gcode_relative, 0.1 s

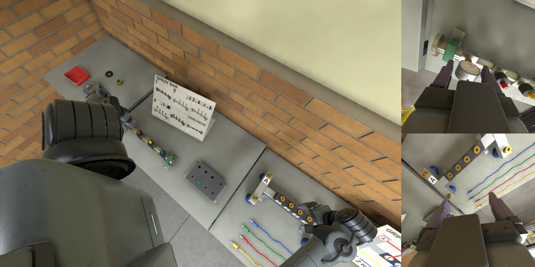R 562 -151 311, 0 0 -100, 0 -100 0, 94. L -53 674 116, 0 0 -100, 67 -74 0, 67. Base. Camera 183 55 1046, 15 37 -91, 92 -38 0

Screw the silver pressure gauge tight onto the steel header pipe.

T2 G91 G1 X0.0 Y0.0 Z0.0 A0.0 B0.0 C11.9 S66.9
